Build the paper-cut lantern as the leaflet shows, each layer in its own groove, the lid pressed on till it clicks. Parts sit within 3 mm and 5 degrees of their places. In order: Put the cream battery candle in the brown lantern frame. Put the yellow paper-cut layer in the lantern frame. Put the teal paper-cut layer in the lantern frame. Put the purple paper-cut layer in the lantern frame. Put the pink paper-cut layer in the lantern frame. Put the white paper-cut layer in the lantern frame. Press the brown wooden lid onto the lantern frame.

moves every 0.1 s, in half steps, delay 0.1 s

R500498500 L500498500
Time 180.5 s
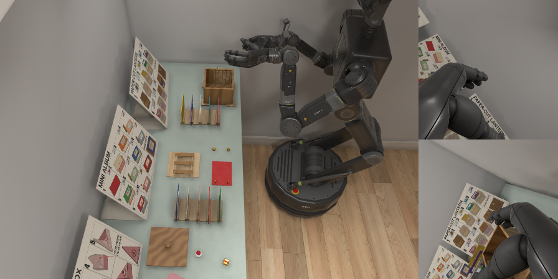C552 R568783624432491427428523565096t515488623i521606624m504606625r487607622l472604602e685823634 L536723543419500559559505581096t515512623i521394624m504394625r487393622l472396602e600795502

B502505504
B508517513
B515530524
B519538530
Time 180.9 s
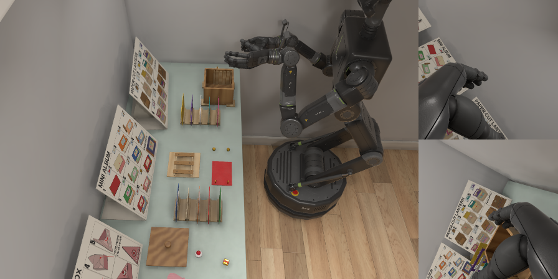C552 R564783619434491426426523563096t515488623i521606624m504606625r487607622l472604602e682823632 L535722538418500557557505582096t515512623i521394624m504394625r487393622l472396602e599795498

R490500487 B518537529
B513527521
B506513510
hold
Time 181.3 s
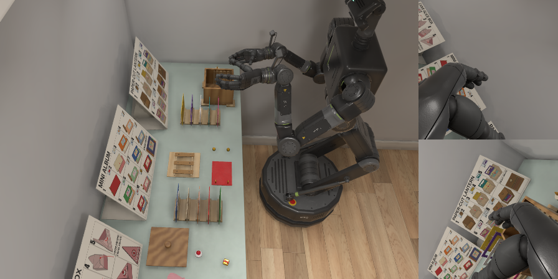C552 R549784593440492421421523557096t515488623i521606624m504606625r487607622l472604602e667823618 L525724509414500550550504586096t515512623i521394624m504394625r487393622l472396602e595795478

hold
hold
L493504487
hold
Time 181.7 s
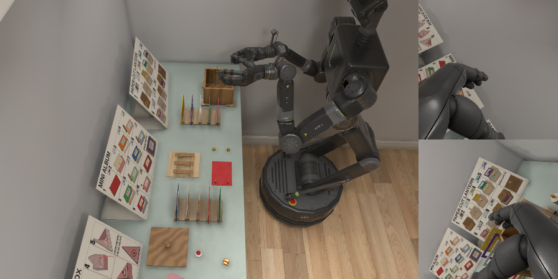C552 R551783597440491421421523557096t515488623i521606624m504606625r487607622l472604602e667823619 L528722514414500551550505586096t515512623i521394624m504394625r487393622l472396602e595795478

hold
hold
hold
hold
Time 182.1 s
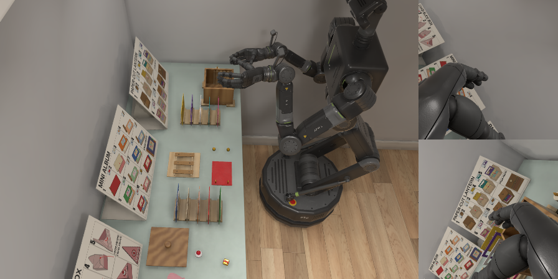C552 R550783596440491421421523557096t515488623i521606624m504606625r487607622l472604602e667823618 L527723512414500550550505586096t515512623i521394624m504394625r487393622l472396602e595795478

B502504503
B506511508
B510519513
B514527518
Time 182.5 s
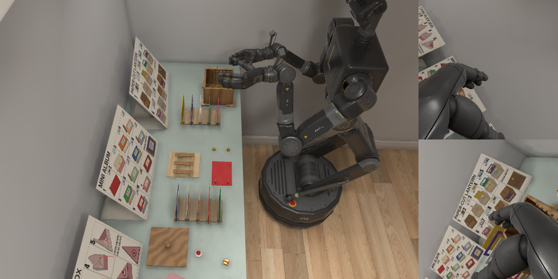C552 R549783594441491420421523556096t515488623i521606624m504606625r487607622l472604602e665823616 L527722510413500550549505587096t515512623i521394624m504394625r487393622l472396602e595795475

B518534522
B521541527
B523546531
B526551535
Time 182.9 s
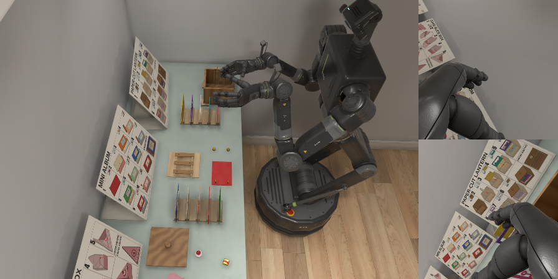C552 R538783571446491416417523551096t515488623i521606624m504606625r487607622l472604602e652823602 L520723486410500544544505590096t515512623i521394624m504394625r487393622l472396602e591795456

B528555537
B529558538
B530561540
B531562542
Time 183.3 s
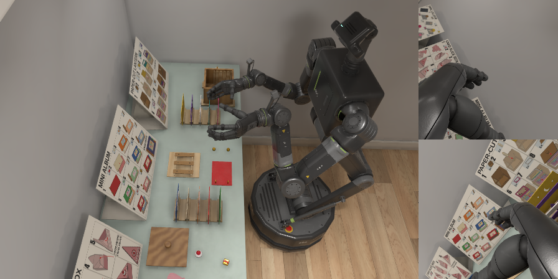C552 R520783529457491410411523540096t515488623i521606624m504606625r487607622l472604602e632823577 L514723442405500532532505595096t515512623i521394624m504394625r487393622l472396602e588795426

B531562542
B531562541
B529558538
B527555537
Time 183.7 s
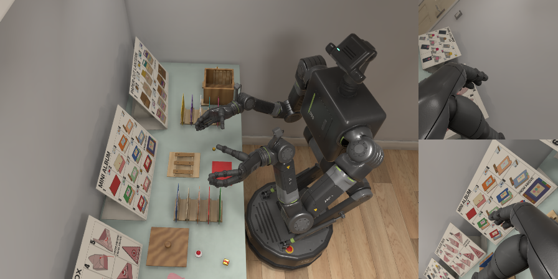C552 R509784484469491405407523529096t515488623i521606624m504606625r487607622l472604602e613823547 L513723397402500520520505598096t515512623i521394624m504394625r487393622l472396602e589795391

B525550534
B523546531
B521540527
B518534523
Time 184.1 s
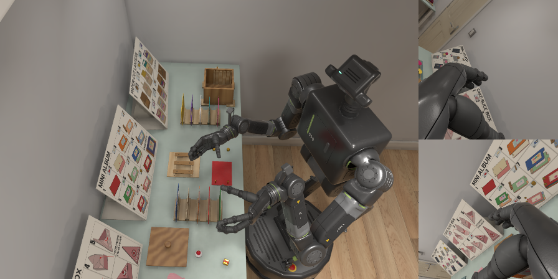C552 R504783447478491403404523519096t515488623i521606624m504606625r487607622l472604602e601823520 L517723362400500510510504599096t515512623i521394624m504394625r487393622l472396602e593795362

B514527518
B509518512
B506511507
hold
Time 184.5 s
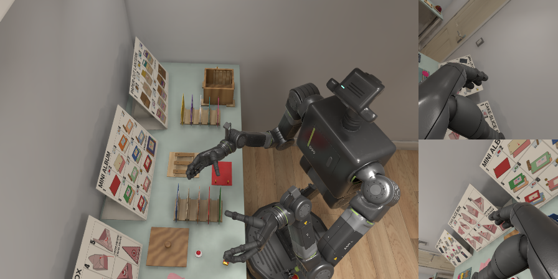C552 R503783429483491402404523514096t515488623i521606624m504606625r487607622l472604602e596823504 L520723344400500505505504600096t515512623i521394624m504394625r487393622l472396602e597795347

hold
hold
hold
hold
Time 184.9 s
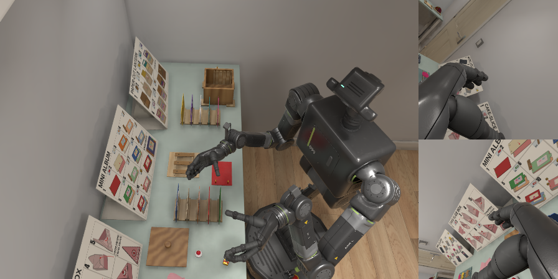C552 R503783430483491402404523514096t515488623i521606624m504606625r487607622l472604602e595823503 L520723345400500505505505600096t515512623i521394624m504394625r487393622l472396602e597795345

hold
hold
Ri501500500r500487501l500497502
Ri502500500m501500500r500460494l502476507
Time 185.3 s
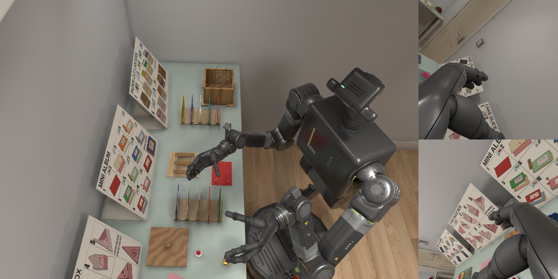C552 R503783429483491402404523514096t515488623i521606624m504606625r487606622l472604602e595823503 L520723344400500505505505600096t515512623i521394624m504394625r487393622l472396602e597795345

Rm502500500r502439468l506444494
Ri502500500m502500500r503449451l507439465
Rr502475453l504462454
Rr501495474l501490464
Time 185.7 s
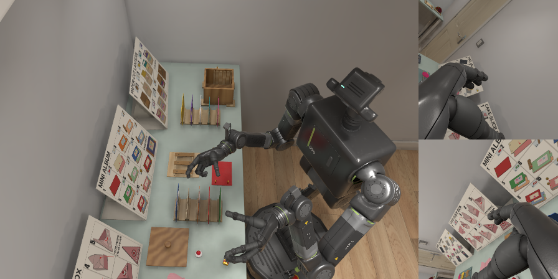C552 R503783429483491402404523514096t515488623i524605624m506606625r490541583l478541585e595823503 L520723344400500505505505600096t515512623i521394624m504394625r487393622l472396602e597795345

Rl500500488
Rt500501500i500497501m500499500r500500497l501501495
R501500513501502499500t500506501i500490501m500493500e501496518
R504500530504504499500t500511501i500486501m500488500e503494535
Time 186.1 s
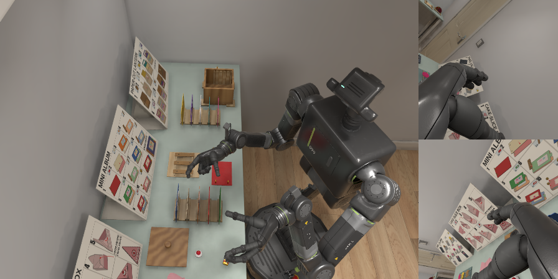C552 R503783429483491402404523514096t515488623i524605625m506606625r490540567l478538562e595823503 L520723344400500505505505600096t515512623i521394624m504394625r487393622l472396602e597795345

R510502560509506497500t500515501i500488500m500488500e516490551
R513504589511508495500t500513500i500490500m500488500
R516502606514510495500t500512500i500489500m500488500
R516502612514512495500t500513500i500489500m500488500
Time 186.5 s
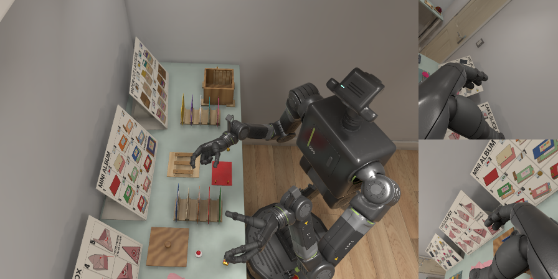C552 R504785443478498402405524521069t515505624i524587626m506590625r490540566l479539560e598821513 L520723344400500505505505600096t515512623i521394624m504394625r487393622l472396602e597795345

R516504612516512493500t500506500i500496500m500489500
R516506612516512493500t500504500i500496500m500495500
R516504612516512493500t500503500m500496500
R516504612514512495500i500497500l500500499
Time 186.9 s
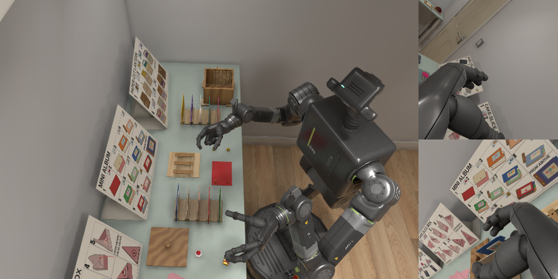C552 R507786464471509405408526530051t515513624i524580626m506579625r490540566l479539560e608814530 L521723345400500505505505600096t515512623i521394624m504394625r487393622l472396602e597795345

R514504614514512495500t500499500m500499500
R514506614516512493500t500502500i500498500m500498500
R514506614516512493500t500501500i500500499m501500500
R514504611516512493500
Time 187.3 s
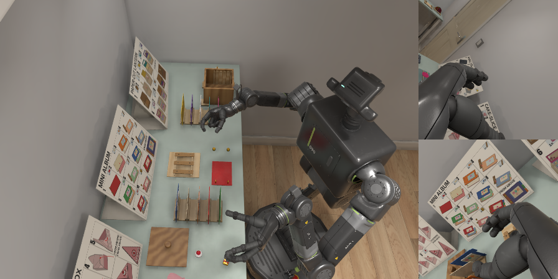C552 R511788491463522410413526542046t515515624i524577626m506577625r490540566l479539559e619802543 L521723345400500505505505600096t515512623i521394624m504394625r487393622l472396602e597795345

R514504611516512493500i500501500m500501500
R514504611516512493500
R514506611516512493500
R513504609516512493500e528482503
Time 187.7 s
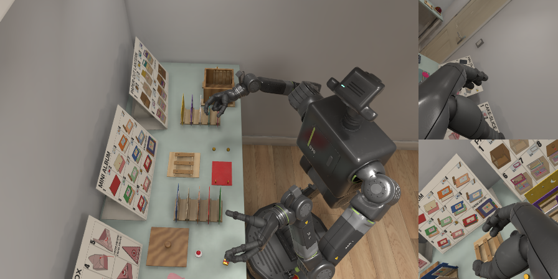C552 R514789515457534416418525552046t515516624i524578625m506577625r490540566l479539559e629792549 L521723345400500505505505600096t515512623i521394624m504394625r487393622l472396602e597795345

R513504612516512493500e517496495
R514504611516512493500e506510489
R513506609516512493500e503502497
R512506608516512493500
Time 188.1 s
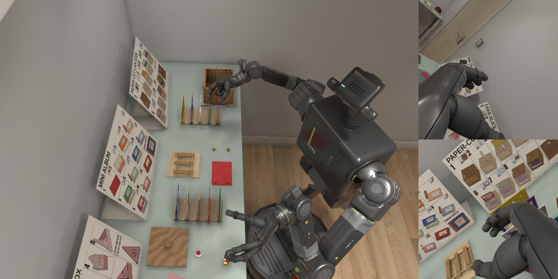C552 R517791539452545424424522561046t515516624i524577625m506577625r490540566l479539559e633790548 L521723345400500505505505600096t515512623i521394624m504394625r487393622l472396602e597795345

R513504609516512493500e498488510
R513504609516514493500e487504504
R513504609516514493500e484502507
R512504608516512493500
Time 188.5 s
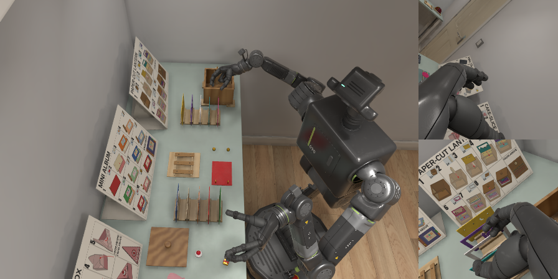C552 R520793563448554434431519570046t515516624i524577625m506577625r490540566l479539559e632789550 L521723345400500505505505600096t515512623i521394624m504394625r487393622l472396602e597795345

R513504609516512493500
R513504609517512495500
R514506608519512493500
R513504606517512492500
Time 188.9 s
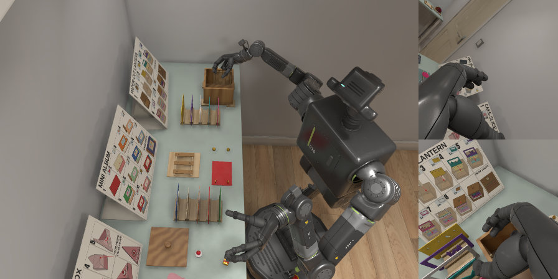C552 R523794586446563445438513577046t515516624i524577625m506577625r490540566l479539559e629786553 L521723345400500505505505600096t515512623i521394624m504394625r487393622l472396602e597795345

R512504608516514493500e463494519
R512504608516514493500e459496517
R512506608516514493500
R512504608517512492500
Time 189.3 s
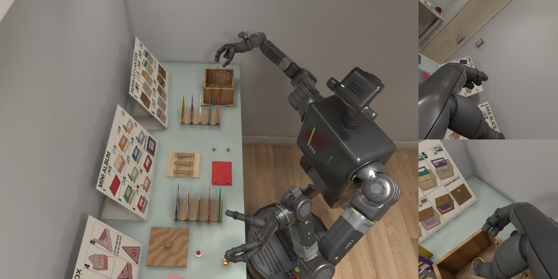C552 R526796607445571456444509583046t515516624i524577625m506577625r490540566l479539559e622783558 L521723345400500505505505600096t515512623i521394624m504394625r487393622l472396602e597795345

R512514602516512493500
R511524595514512495500
R507534565513510496500
R503538533
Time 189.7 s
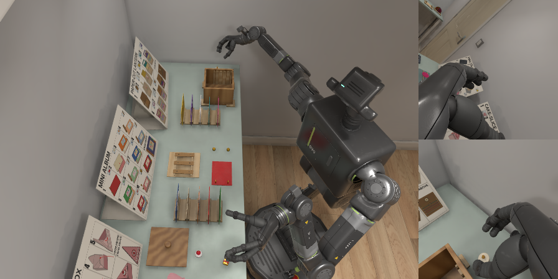C552 R529801631445578469452502588046t515516624i524577625m506577625r490540566l479539559e614778563 L521723345400500505505505600096t515512623i521394624m504394625r487393622l472396602e597795345

R500528508
hold
hold
R499498496
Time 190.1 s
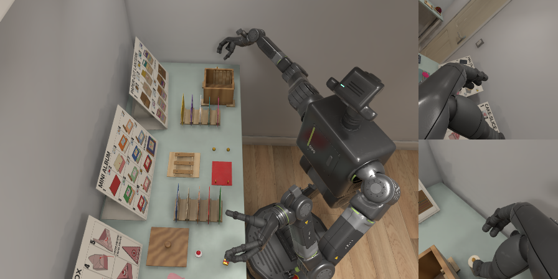C552 R529805634445579471453500588046t515516624i524577625m506577625r490540566l479539559e611779563 L521723345400500505505505600096t515512623i521394624m504394625r487393622l472396602e597795345

hold
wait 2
R499496496
R497494494
hold
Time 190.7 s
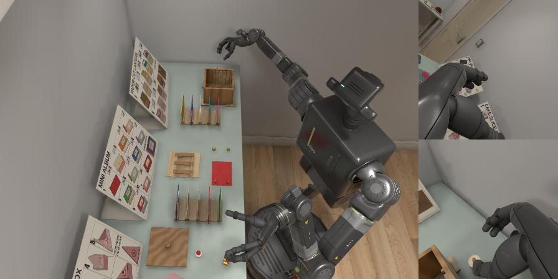C552 R529806634445579471454500589046t515516624i524577625m506577625r490540566l479539559e611779563 L521723345400500505505505600096t515512623i521394624m504394625r487393622l472396602e597795345

hold
R500512497
R500530497
R500552497
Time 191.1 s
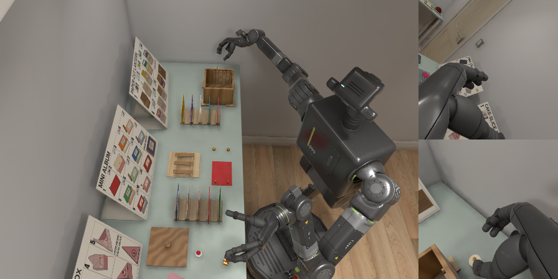C552 R529807634445579471454500589046t515516624i524577625m506577625r490540566l479539559e611779562 L521723345400500505505505600096t515512623i521394624m504394625r487393622l472396602e597795345

R497564497
R493566493
R486560488
R481550485
